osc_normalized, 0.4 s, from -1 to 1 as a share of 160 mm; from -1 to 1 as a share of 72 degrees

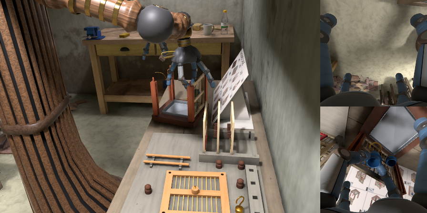R 604 81 195, 10 -6 -99, 49 87 -1, 28, tips 0 -24 178, 115 0 177, 0 24 178, -116 0 177. L 366 939 105, 0 0 -100, 67 -74 0, 195, tips 0 110 179, 110 0 179, 0 -110 179, -110 0 179. Camera 584 -1123 673, -9 89 -44, 100 7 -7

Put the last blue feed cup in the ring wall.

[0.001, -0.001, -0.129, 0.000, 0.000, 0.000, 0.86, 0.000, 0.000, 0.000, 0.000, 0.000, 0.000, 0.000, 0.000, 0.000, 0.000, 0.000, 0.000, -0.001, 0.000, 0.001, 0.000, 0.000, 0.000, -1.00, 0.000, 0.000, 0.000, 0.000, 0.000, 0.000, 0.000, 0.000, 0.000, 0.000, 0.000, 0.000]
